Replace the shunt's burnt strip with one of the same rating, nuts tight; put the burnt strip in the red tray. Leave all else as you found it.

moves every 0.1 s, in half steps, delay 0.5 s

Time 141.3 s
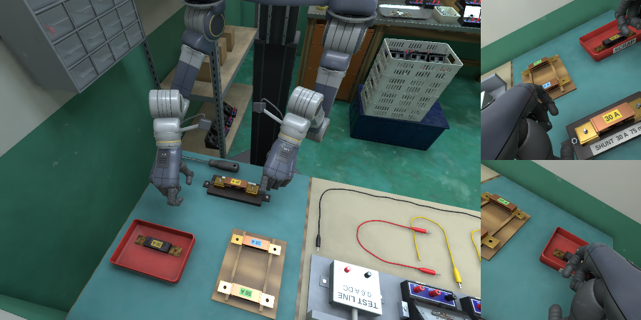C550 R461634334522597494475500403024t516518607i517569608m506544574r490540566l479539559e437631421 L512635344474596507525500597025t517482608i516427608m506457574r490460566l479461559e562643408

R527510537498500492500t500499500i500499500m500500501r500500501 L502506502502500506500t500499498i502508497m500499498r500500498l500500498
R523508533498500494500t500500499i500497499m501500500r499500500 L502506500500500506500t500499500i500501500m500499500r500500501l500501500
R519508527498500494500t501507498i501495498m500500498r500500498l500501498 L500506500500500504500t501496499i501504499m500500499r500500499l500500499
R513508519t500501500i500499500m499500500r499500500l500501500 L500508502t500498501i499497501m500500501r500500501l500500501
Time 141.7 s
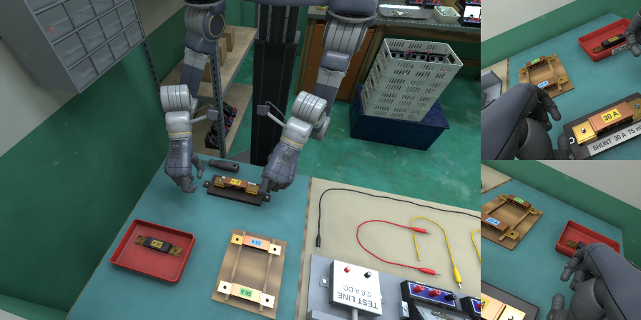C550 R468637344529595492475500403010t517529606i518564608m506544574r490540566l479539559e443637431 L512637344469595508526500597009t518471606i518436608m506457574r490460566l479461559e564644411

R508512512500500498500t500503499i500498499m500500499r500500499l500500499 L500512502500500502500m500500501
R504518506t500499502i499504502m500500502r500500502l500500501 L500518502i499497501r500500501
R502524504m500500501 L502522502
R502528502r500500501l500500501 L502528502
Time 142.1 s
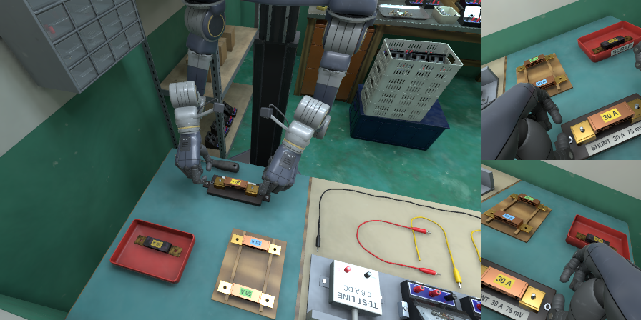C550 R473639352534593491474500403008t517529605i518561607m507544574r490540566l479539559e450642439 L512639344465593509526500597006t517470606i519440607m506456573r490460565l479461559e565644414

R502530502 L500530502
R500530500 L500530502
R500528500 L500526502
R500520502 L502522502
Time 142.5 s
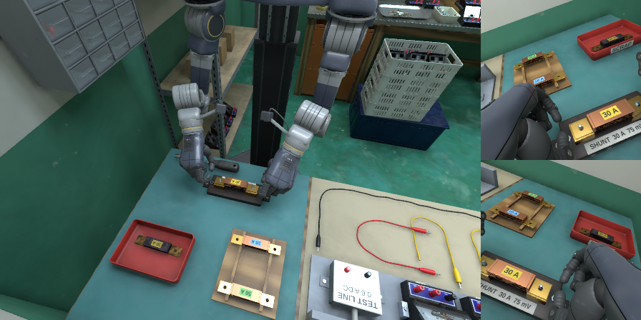C550 R474642354536593491474500403005t518532606i518561607m506543574r490540565l479539559e454644444 L512642344464593509526500597006t517468607i518438608m506456574r490460566l478461559e566645416

R500516502 L502516500
R500510502 L500510500
R500506502 L500506502
hold
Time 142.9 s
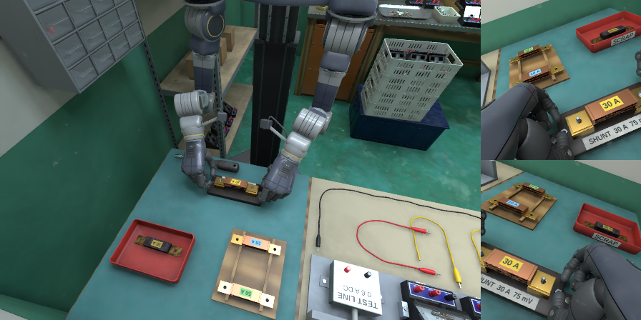C550 R475649353536593491475500403006t518532607i518562608m506543574r490540566l478539559e459645448 L512649344464593509526500597006t517468607i518438608m506456574r490460566l478461559e568645420

hold
R502498502500498500500t500501500i500499500 Li500501500
R502498500498488500500t500505500i501495500 L500498502500506500500t500495500i500505500
R502498500498480500500 L500498500500510500500
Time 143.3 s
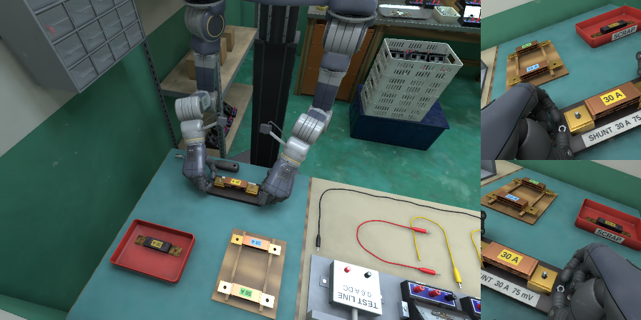C550 R475652354536593491474500403006t518532607i518562608m506543574r490540566l478539559e461645451 L512652344464593509526500597006t517468607i518438608m506456574r490460566l478461559e569645423

R500498500500484500500i501495500 L500498500500508500500i501505500
Ri500495500 Li501505500
Rt500501500i500495500 L502498502i501505500
Rt500499498i500498498 Lt500502499i500501499
Rt501502497i501497497m500500497r500500497l501500498 Lt500499497i500503497m500500498r500500498l501500498
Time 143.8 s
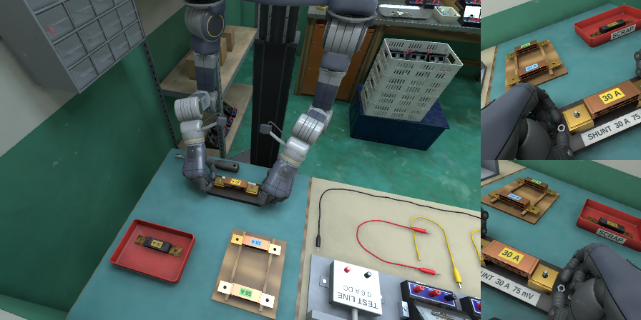C550 R475652354536593492478500402005t518533607i518561608m506543574r490540566l478539559e461645451 L512653344464593510527500596005t517467607i518439608m506456574r490460566l478461559e569645423

Lt501498497m500500497r500500497
Rt500504499i500496499m500500497r500500497l501500497 L500498502t501496498i501503498m500500497l501500497
R502496502t500504499m500500497r500500497 L500494502m500500497r500500497
R502492502m500500497r500500497l500500498 L500490502t500497499i500503499m500500497r500500497l500500498
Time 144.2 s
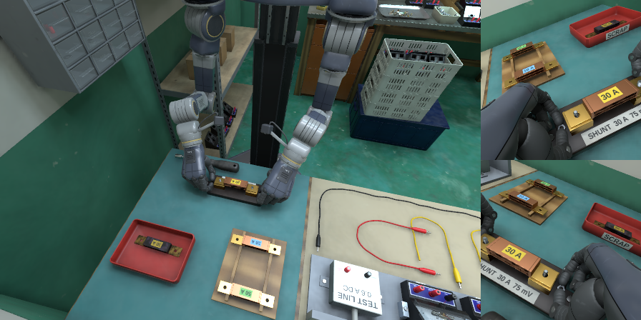C550 R475652353537593494485500401000t518535607i518556609m506543574r490540566l478539559e459645449 L511652344465593511531500595000t517464607i519444609m506456574r490460566l478461559e569645422

R500486502t500505498i501496498m500500497r500500497l500500498 L502488502500498500500t500498500i500502500m500500497l500500498
R500476502500498500500 L502478502500488500500m500500497r500499498l500499498
R502468502500496500500m500500497r500501498l500501498 L500466502500478500500m500500499l500499499
R504462500500490500500 L498462502500472500500t500497499i500503499
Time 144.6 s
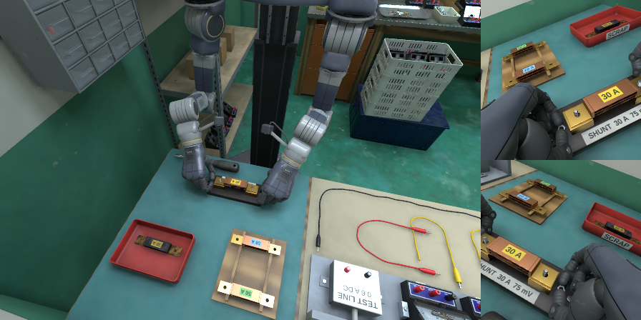C550 R475652353537593495485500401000t518535606i519556608m506543571r490540563l479539557e459645449 L512652344465593511531500595000t518465606i519444607m506456571r490460563l479461557e569645422

R508462498500484500500e459488468 L494466504500470500500
R514476497500476498500t501504498m500501498r500501498l500501499e461486471 L490478506500468500500
R518492497500470498500 L486490507500466500500
R520498495500470500500 L482498509500468500500
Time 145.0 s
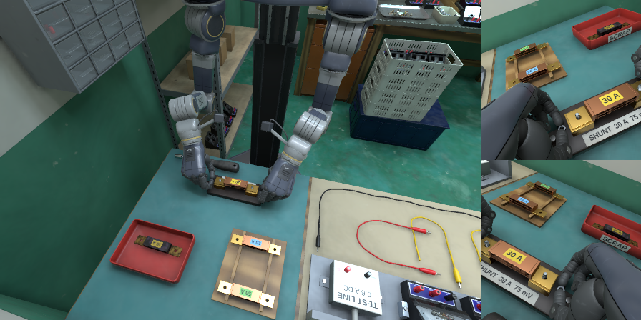C550 R475649354537593495486500401000t517535606i519555609m506543568r490540560l479539555e458645448 L512649344464593510527500596000t518465606i519444608m506456568r490460561l479460555e568645421

R520498495500472500500 L482500509500470500500
R518500497500474500500 L486498505500474500500
R514502497500478500500 L490500506500478500500
R510504498498486500500 L492506504500486500500
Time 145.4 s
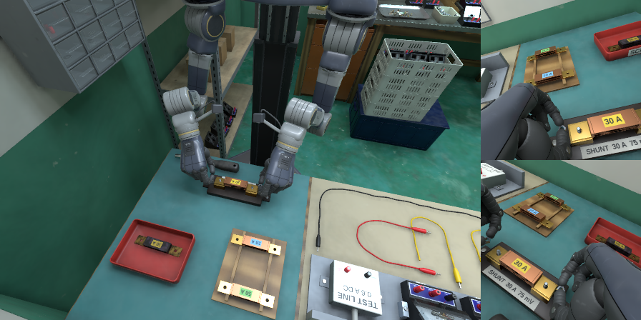C550 R476642353538593499498500400000t517535606i519555609m506544565r490541559l478540553e450642441 L510643344463593502504500600000t517465607i518444609m506456567r490459560l478460554e567645419

R506506500498494500500 L496508504500492500500
R502506502500498500500
L502502502
hold
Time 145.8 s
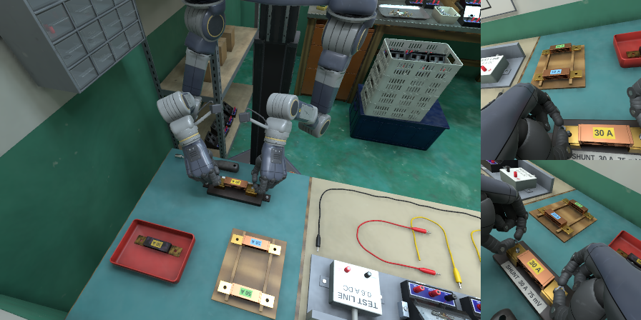C550 R480642352537593508520500402000t518535606i519555609m506544564r490542557l478541553e446640436 L506642345463593493481500598000t517465607i518444609m506456567r490459560l478460554e564645417

hold
hold
hold
R502500500
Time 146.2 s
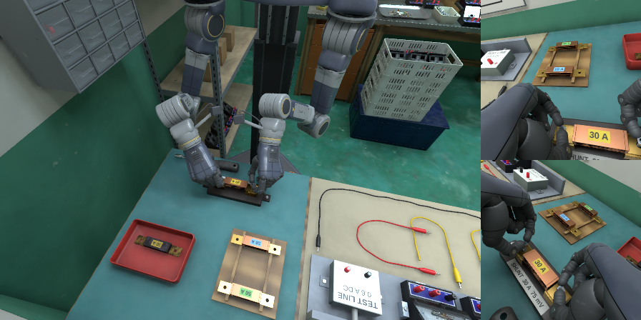C550 R482644352536593510527500404000t518535606i519555609m506544564r490542557l478541553e445639435 L505643345464593490474500596000t517465607i518444609m506456567r490459560l478460554e564645417

L502502500
R502502500 L502504500
R502504500 L502504502
R502504502 L500504502
R500504502 L500504502
R500504502
R500504502 L502502502
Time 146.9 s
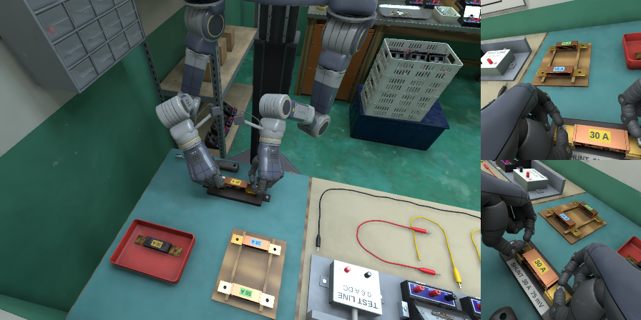C550 R482644352536593510526500404000t518535606i519555609m506544564r490542557l478541553e445639435 L505644345464593490474500597000t517465607i518444609m506456567r490459560l478460554e564645417

Rm500500501r500501500 L502502502
R502502502t500502499i500497498m500500502r500501501 L502502500
Rr500500502l501499501
Rm500500502l501499502 Li501504498
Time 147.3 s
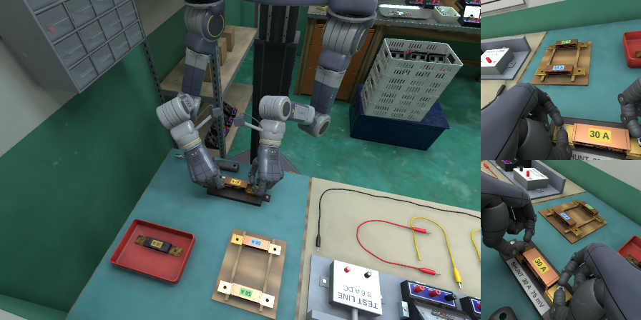C550 R482645352536593510526500404000t518535606i519555609m506544564r490542557l478541553e446640436 L505645345464593490474500597000t517465607i518444609m506456567r490459560l478460554e565645418

Rm500500502 Li501504497
Rt501503499 Lm500500499r500499499
R500502502500502500500t501504499 L500500502500504500500i501505497m500499498l500499499
R500502502500520500500i501496498m500500499l500501499 L500500500500520500500t500496499r500499498
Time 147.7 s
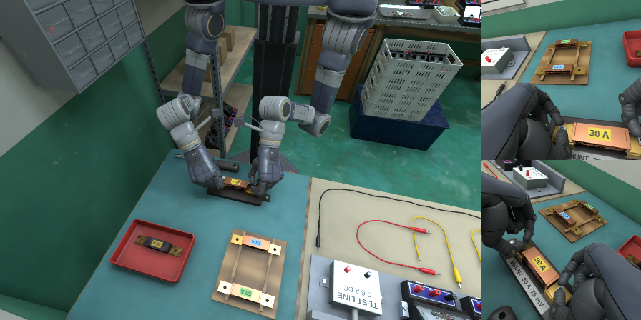C550 R482646352536593510526500404000t518535606i519555608m506544565r490542558l478541553e446640436 L505646345464593490474500597000t518465607i519444609m506456567r490459560l478460554e565645418

R500500502500538500500m500500498r499500499 L500500500500538502500l500499498
R502500504500550500500r499501498l500501498 L500500500500550502500m500500499
R502500504500556500500 L500500500500556500500
R502500504500558500500m500500499 L500500500500558500500
R502500504500560500500 L498500500498558500500
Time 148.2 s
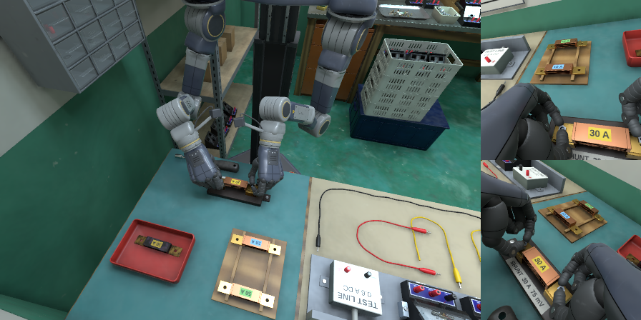C550 R482646352536593510526500403000t518535606i519556608m506544567r490542560l479540554e446640436 L505646345464593491475500597000t518465606i519445608m506456567r490458559l478459554e565645418

R502500504500560500500 L498500500498560500500
R502500504500560500500 L498500500500560500500
R502500504500560500500 L498500502500560500500
R502500504500556500500 L498500502498554500500
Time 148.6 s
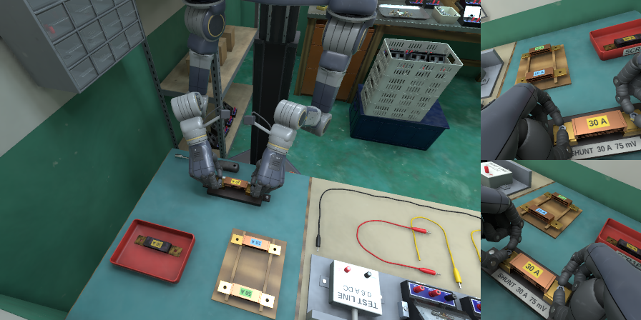C550 R481646351537593497491500400000t518535606i519556608m506544565r490542558l478541553e453643443 L505646345463593504510499600000t518465607i519445608m506455565r490458558l478458552e566645419

R502500504500534500500e491496480 L498500502498534500500
R502500502
hold
hold
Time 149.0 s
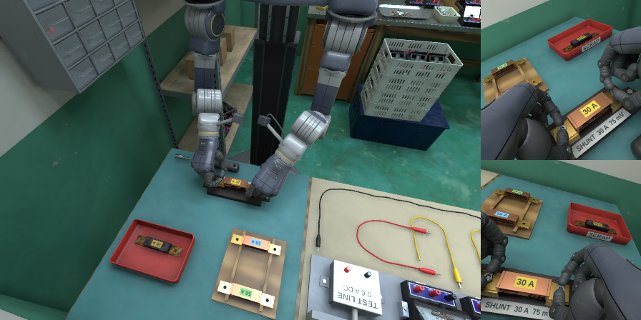C550 R481646351532593481448500415000t518535607i519556608m506544565r490543558l478541552e459644445 L505646345468593520552499585000t518465607i519445608m506455565r490458558l478459552e565644412

hold
R502500502500474500500t500502499 L502500504500474500500t500497498i500503498
R502500502500446500500t500501499i500499499 L504500506500446500500t500499499i500501499
R502500502500424500500t500499500i500501500 L504500508500424500500t500501500i500499500
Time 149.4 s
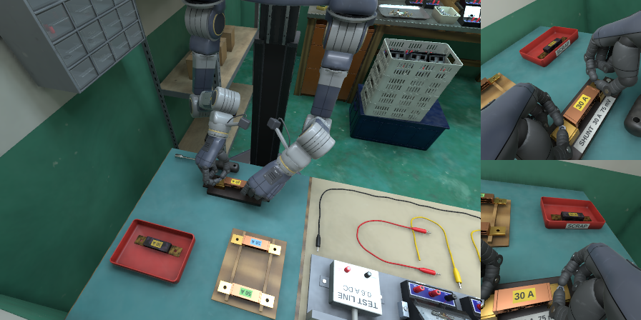C550 R481646351526593472427500432000t518535607i519556608m506544565r490543558l478541552e458644442 L505646345475593527573500568000t518465607i519444608m506455565r490458558l478459552e563642406

R502500500500408500500t500497500i500502500 L504500508500408500500t500503500i500498500
R502500498498400500500t500495501i500503500 L504500506500400500500t500505501i500497500
R502500496498398500500t500498500e428476451 L504500504500396500500t500502500
R500496496498416498500 L502498502498416500500
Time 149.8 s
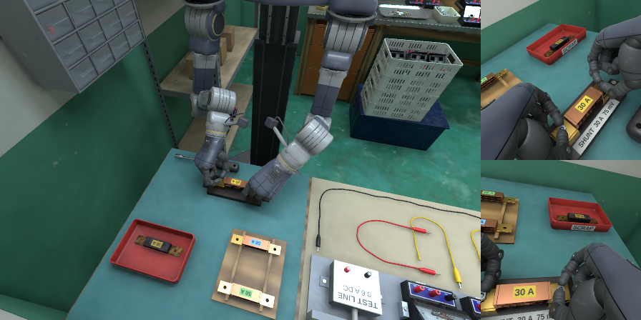C550 R481646351529593477437500422000t518535606i519556608m506544565r490543558l478541552e458644443 L505646345471593524563500578000t517465607i519444608m506455565r490458558l478459552e564643408

R498496498498458498500i500502500m500500502r500499502l500499501 L500494500496456500500i500499500
R502496502498488500500m500499503 Li499498500m500501504r500501504l500501503
Ri499501500m500499505l500500503 Lm500501506l500501504
R502498502i499501500m500500504r500500502 Lr500501504l500500503
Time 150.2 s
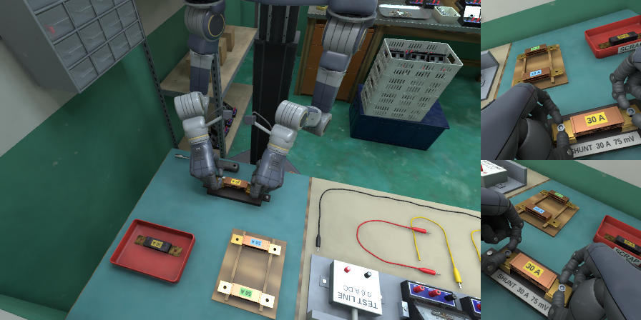C550 R482646352537593501502501400005t518532607i519559608m506544565r490543558l478541552e454643443 L505646346463593501499499600005t518468607i519441608m506455565r490458558l478459552e566645419

Rt499505500i500495500m500500507r500499507l501499506 Lt500495500i501506500m500500506r500501505l501502505
R500502500500502500500l501498505 L500500502500502502500i501506500
R500500500500504500500i501495500 L502502502502504502500i501506499l501501503
Rt500498500i501495500 Lt500503500i501506499
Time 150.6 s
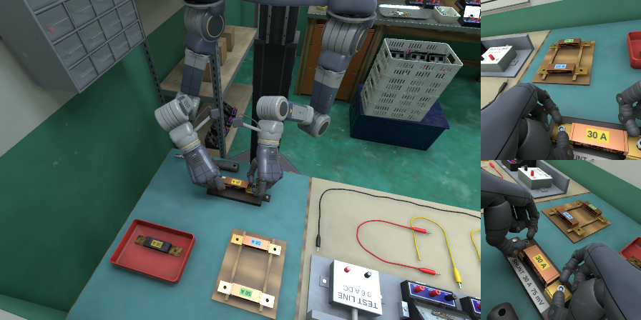C550 R482646352536593511530500405005t518532606i519561608m506544567r490542559l478540553e445639436 L505646345464593489470500595005t518468606i518439608m506456567r490459560l478459554e564645418

R502500500500502500500t500499499i500498499 L502500500500502500500t500500498i500503498
R502500502500502500500t501503498i501496497m500500498r500500498l500501498 Lt501497497i501505497m500500497r500500498l500500498
R500500504500522500500t501506497i501495496m500500497r500500497l501500497 L500500502500522500500r500500497
R500500506502562500500t501505498i501496497m500500497l501500497 L500500502500562500500t500494498i501506497m500500497l501500497
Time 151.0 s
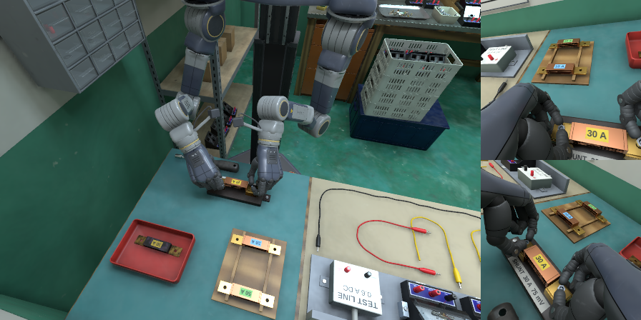C550 R482646352536593511529500404000t518535607i518557608m506543574r490540566l479539559e445639436 L505646345464593489471500596000t518464607i519443609m506457574r490460565l479461559e565645418

R502500506502592502500t500506498i500494497m500500497r500500497l501501497 L498500500500592500500t500496499i500505498m500500497r500500497
R502500506500602502500i501493497m500500497r500500497l501501497 L498500500498604500500t501496498i501506497m500500497r500500497l501499498
R502500508500604500500t500507497i501492496m500500497 L498500500498606500500t501495498i501507497m500500497l500500498
R502502508500606500500i502491495m500500497r500500497l500500498 L496500500500606500500t501494497i502508496m500500497r500500497l500500498
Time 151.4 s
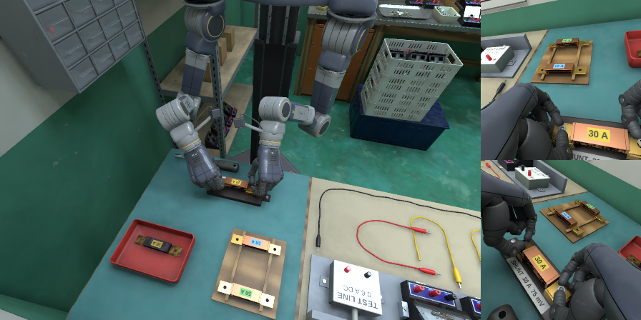C550 R482646352536593509526500403000t518534606i519556608m506543574r490540565l478539559e445640436 L505646345463593491475499597000t518466606i519444608m506457573r490460565l479461558e565645418

R502500506500586500500m500500497l500500498 L498498502500586502500m500500497l500500498
R502500504498544500500m500500497r500501497l500500498 L500498504500544502500t501493496i502509495m500500497r500499497l500499498
Rm500500497l500501498 Lt501493497m500500497l500499498
Lm500499498l500499498
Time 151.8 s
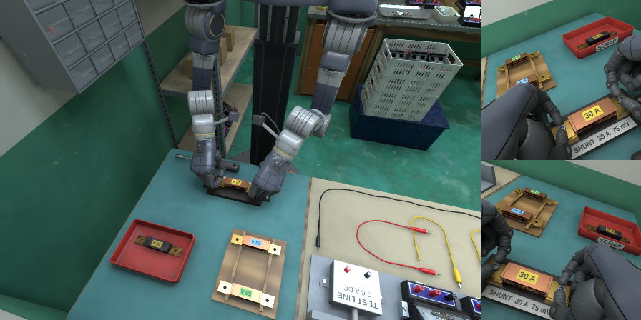C550 R481646352534593485459501409000t518535606i518557608m506543570r490540561l479540555e456644445 L505646345466593516542499591000t517465606i519444608m506456569r491460561l479460556e566645416

Rt501506497i501493496m500501498r500501498l500501499 Lm500499498r499499499
R502500502502496502500t500503499i500496498m500500499r500500499 L500498506500496500500t501496498i500505497m500499500
R502500502500486500500t500501500i500499500m500500501r500500501l500499501 L502500506500486500500t500500499i500501500m500501501r500500501l500500501
R502500502500464500500t500498500i500501500l500499501 L502500506500464498500t500502500i500499500r501501501
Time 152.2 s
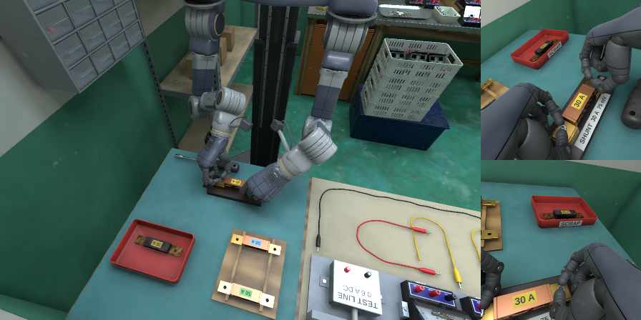C550 R481646351523592470420500440000t518535606i519556608m506543566r490541558l479540553e458644440 L505646345477592531580500560000t517465606i520444608m506456565r491460558l479460553e563641403

R502500502500432500500t500497500i500503500r500500501 L502500506500432498500t500504500i500497500
R500500500500410500500t500496501i500503500e489500526 L504502506500408500500i500497499
R500498498498402500500t500499500i500502500 L504500506498400500500t500501500i500497500
R500498496498400500500 L502498504498400500500
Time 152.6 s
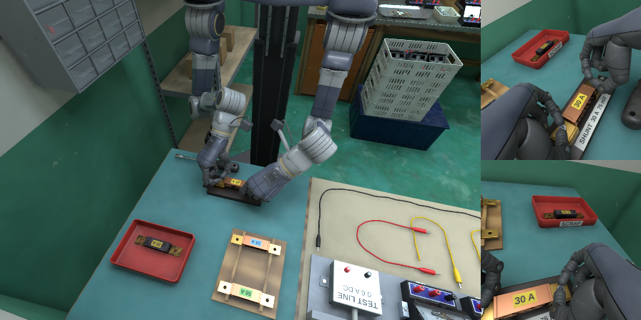C550 R481646351523593471422500438000t518535606i519556608m507544564r490541557l478541551e458644439 L505646345476592530578500562000t517464606i519444609m506455563r490459557l479459551e563641403

R500498494498402500500 L502498502500402500500
R500496496498420498500i500502500m500500503r500500502l501500502 L502498502500420500500i500498500m500500502r500500501l500501501
R498496498500460498500i499502499m500500505r500498503 L500496502498458500500i499499499m500500505r499501502l501502503
R500498502500490500500 Lm500500506r499499504
